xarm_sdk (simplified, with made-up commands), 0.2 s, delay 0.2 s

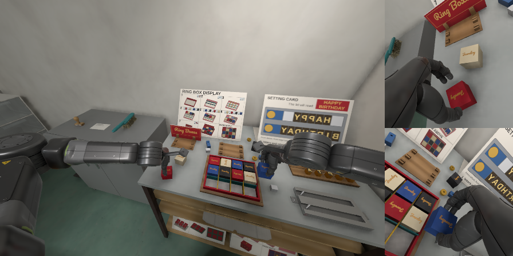R 501 -168 124, 0 0 -100, 100 1 0, 43, tips 15 15 124, 23 74 125, 6 73 126, -10 42 57, -22 42 52. L 447 245 64, 0 1 -100, -93 -36 0, 56, tips 14 -11 125, 24 -82 126, 6 -82 126, -10 -40 66, -21 -39 59. Base. Head 15 31. Camera 116 23 543, 79 22 -58, 26 -97 -2
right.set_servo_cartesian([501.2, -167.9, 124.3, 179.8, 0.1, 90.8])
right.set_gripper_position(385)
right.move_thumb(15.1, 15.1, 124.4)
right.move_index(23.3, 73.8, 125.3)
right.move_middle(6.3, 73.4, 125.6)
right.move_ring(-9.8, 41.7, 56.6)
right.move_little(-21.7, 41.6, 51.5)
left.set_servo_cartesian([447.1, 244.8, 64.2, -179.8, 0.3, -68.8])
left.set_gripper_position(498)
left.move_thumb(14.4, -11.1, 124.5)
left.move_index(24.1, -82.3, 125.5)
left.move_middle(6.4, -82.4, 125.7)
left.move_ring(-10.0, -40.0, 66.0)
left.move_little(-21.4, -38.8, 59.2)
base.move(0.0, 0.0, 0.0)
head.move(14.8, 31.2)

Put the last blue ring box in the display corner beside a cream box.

right.set_servo_cartesian([452.5, -128.3, 94.9, 179.8, 0.1, 90.4])
right.set_gripper_position(257)
right.move_thumb(15.3, 25.2, 123.3)
right.move_index(22.9, 69.5, 124.7)
right.move_middle(6.1, 68.1, 124.4)
right.move_ring(-9.8, 41.8, 56.5)
right.move_little(-21.1, 41.0, 52.0)
left.set_servo_cartesian([447.1, 245.1, 64.1, -179.8, 0.3, -68.8])
left.set_gripper_position(499)
left.move_thumb(14.5, -10.9, 124.5)
left.move_index(24.0, -82.5, 125.5)
left.move_middle(6.4, -82.5, 125.8)
left.move_ring(-10.1, -39.9, 65.9)
left.move_little(-20.9, -38.8, 59.0)
base.move(0.1, -0.1, 0.0)
